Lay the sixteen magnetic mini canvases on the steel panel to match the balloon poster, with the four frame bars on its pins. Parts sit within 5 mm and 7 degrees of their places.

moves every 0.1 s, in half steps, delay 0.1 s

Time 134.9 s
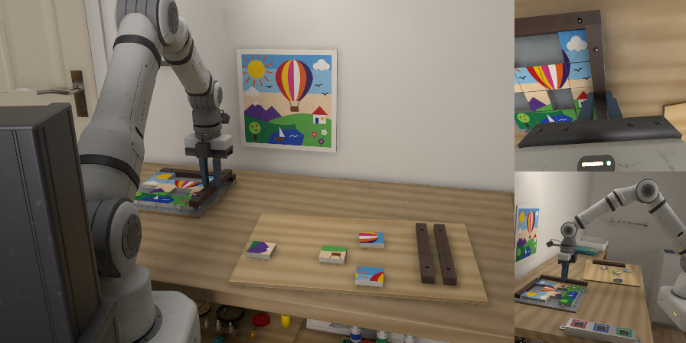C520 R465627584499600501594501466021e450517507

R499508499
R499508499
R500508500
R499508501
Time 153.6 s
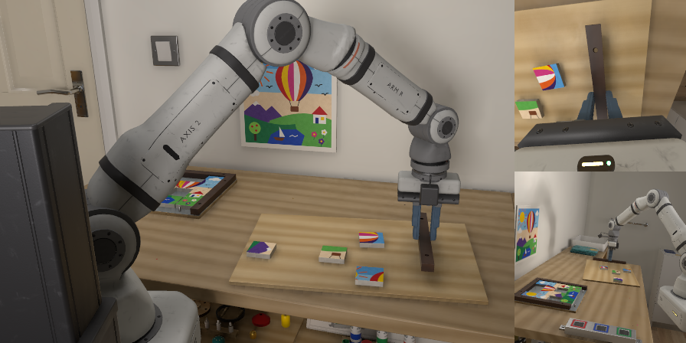C520 R576625500500600501597501477021e503520467

R428492536500524500500
R406492545500530500500
R392492553500534500500
R386492556500536500500
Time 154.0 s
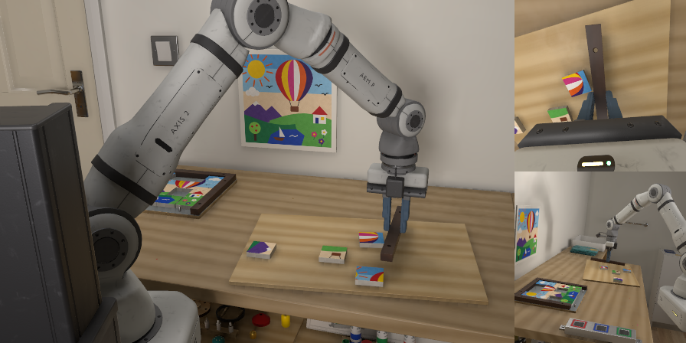C520 R557624509500600501590500457021e490511471

R389492556499538501500
R389494556500538503500
R387496557501536501500
R386496556501536501500
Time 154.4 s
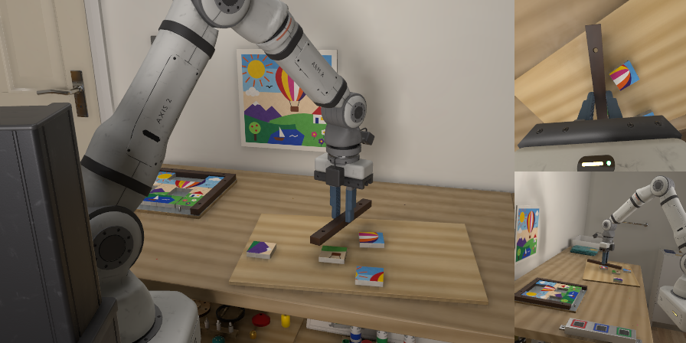C520 R533623521500600501575500434021e476504475

R386496556501538501500
R389496556500538500500
R389498556500538500500
R387498557501538501500
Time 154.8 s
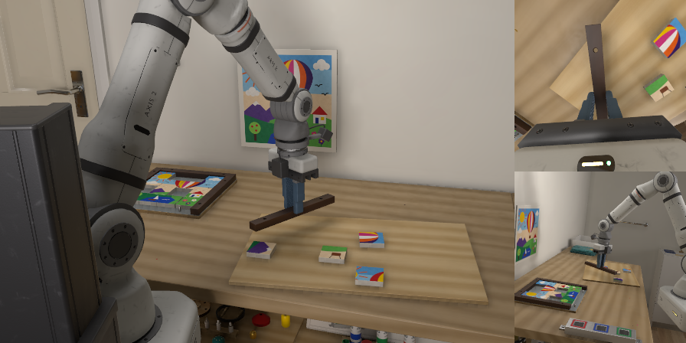C520 R508622533501600501553500415021e464501478

R387500557500536503500
R387502557500536503500
R388502559501538501500
R387502557501538501500
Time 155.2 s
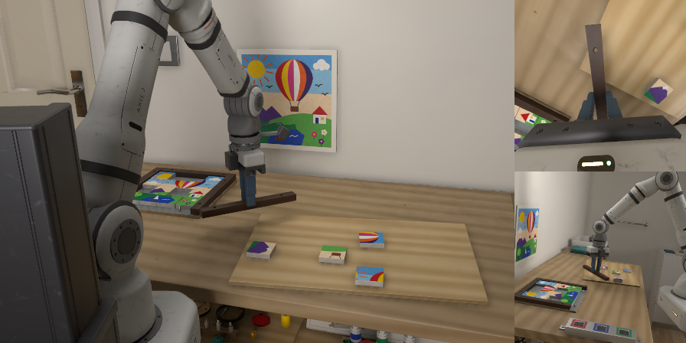C520 R483622545500600500528500404021e454501483

R387502557500538500500
R388504559500538500500
R388506559501536501500
R388506559501536501500
